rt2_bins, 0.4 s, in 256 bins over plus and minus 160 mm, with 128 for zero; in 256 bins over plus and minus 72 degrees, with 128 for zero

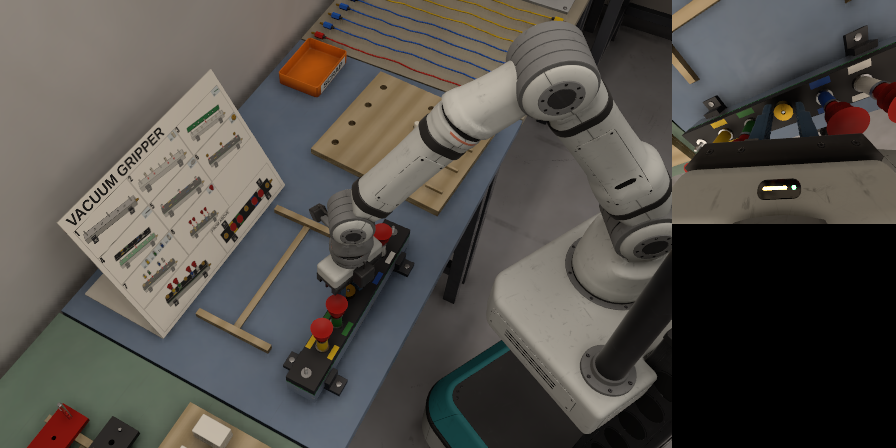R 292 418 82, 0 0 -100, 17 -98 0, 33. Base. Camera -238 788 1177, 49 -32 -81, -54 -84 0

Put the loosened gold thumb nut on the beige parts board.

0 128 128 128 128 128 47 180 128 128 128
